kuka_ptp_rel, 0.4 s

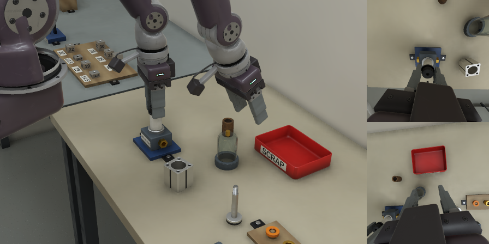R joints 14 27 59 70 1 0 -1, 509 -304 1010, 39 -10 -92, -25 -97 0, 53. L joints -34 62 24 61 1 32 3, 461 -81 955, 1 -2 -100, -50 -87 1, 33. Torso joints 912. Base. Camera -362 -850 1587, 66 55 -51, 64 -77 0

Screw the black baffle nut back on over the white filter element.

R: PTP_REL {A1 -0.04, A2 0.06, A3 -0.15, A4 0.15, A5 0.17, A6 -0.07, A7 -0.15}
L: PTP_REL {A1 0.06, A2 0.04, A3 0.00, A4 -0.06, A5 -0.27, A6 0.07, A7 -42.05}
L: GRIP(0.0)
